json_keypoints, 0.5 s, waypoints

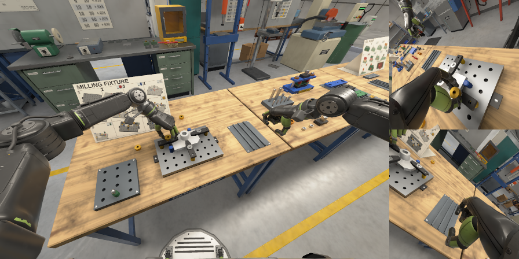R 491 -333 166, 0 0 -100, 91 42 0, 21, tips 16 21 106, 17 72 108, 6 44 74, -10 40 66, -21 39 60. L 516 119 90, 0 1 -100, 20 98 1, 24, tips 16 -28 124, 24 -66 125, 7 -68 125, -10 -42 56, -22 -42 51. Base. Head -1 46. Camera 103 -2 572, 69 -1 -72, -2 -100 0
{"right": {"points": [490.5, -332.9, 285.7, 472.2, -341.2, 165.6, 509.9, -323.9, 165.8], "thumb": [16.4, 21.5, 106.2], "index": [16.9, 72.1, 107.9], "middle": [6.3, 43.8, 74.0], "ring": [-9.6, 40.1, 65.7], "little": [-21.4, 39.1, 59.9]}, "left": {"points": [516.4, 117.3, 210.2, 520.7, 140.2, 90.4, 512.1, 97.1, 90.0], "thumb": [16.3, -27.8, 123.9], "index": [23.6, -65.7, 125.2], "middle": [6.6, -67.9, 125.5], "ring": [-10.5, -42.2, 55.9], "little": [-22.0, -41.9, 51.1]}, "base": [0.0, 0.0, 0.000], "head": [-0.018, 0.804]}

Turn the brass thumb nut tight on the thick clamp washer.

{"right": {"points": [491.1, -332.3, 285.4, 472.6, -340.8, 165.3, 510.4, -324.1, 165.4], "thumb": [16.7, 21.9, 106.9], "middle": [6.4, 43.8, 74.1], "little": [-21.0, 38.8, 59.1]}, "left": {"points": [519.1, 118.1, 210.9, 530.8, 127.1, 90.9, 507.2, 109.9, 90.9], "thumb": [12.3, -40.7, 119.9], "index": [23.1, -61.5, 123.4], "middle": [6.4, -59.7, 123.0], "ring": [-10.5, -43.2, 55.9], "little": [-21.4, -41.4, 51.8]}, "base": [0.1, -0.3, 0.000]}
